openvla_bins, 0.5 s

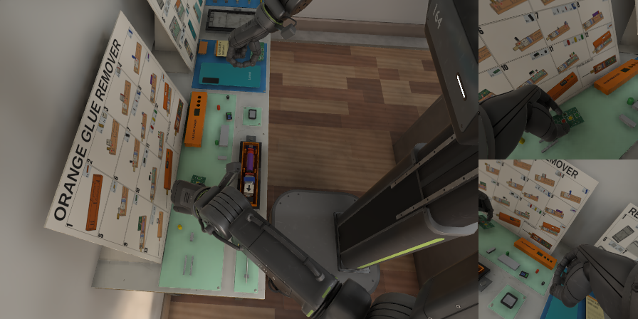R 6 -223 738, -3 63 78, -100 -6 1, 0, tips 15 33 90, 17 42 91, 6 37 57, -8 35 51, -18 34 46. L -101 65 693, 7 4 100, 98 19 -7, 9, tips 13 -25 104, 13 -55 105, 6 -38 53, -9 -35 48, -18 -35 43. Base. Camera 687, 2 -45 -89

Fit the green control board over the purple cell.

128 128 128 128 128 128 0 128 128 128 128 128 128 128 128 128 128 128 128 128 128 128 200 86 147 128 116 108 0 128 125 127 129 131 127 128 128 128 128 128 128 128 129 128 128 128 128
